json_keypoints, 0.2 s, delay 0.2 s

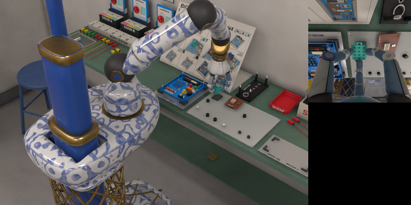R 481 -132 51, 0 -1 -100, -49 -87 1, 31, tips 0 -25 146, 21 12 145, -19 10 145. Base. Camera -719 -900 1061, 57 54 -61, 68 -73 -2
{"arm": {"points": [480.3, -131.1, 170.6, 493.3, -110.0, 50.5, 468.2, -154.4, 50.8], "thumb": [0.0, -24.7, 145.8], "index": [21.0, 12.4, 145.4], "middle": [-18.8, 10.4, 145.2]}, "base": [0.0, 0.0, 0.000]}

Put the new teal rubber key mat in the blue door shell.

{"arm": {"points": [452.9, -39.4, 188.4, 462.1, -24.5, 68.3, 444.1, -56.3, 68.6], "thumb": [0.0, -21.4, 144.8], "index": [14.8, 8.7, 143.3], "middle": [-14.6, 8.8, 143.6]}}
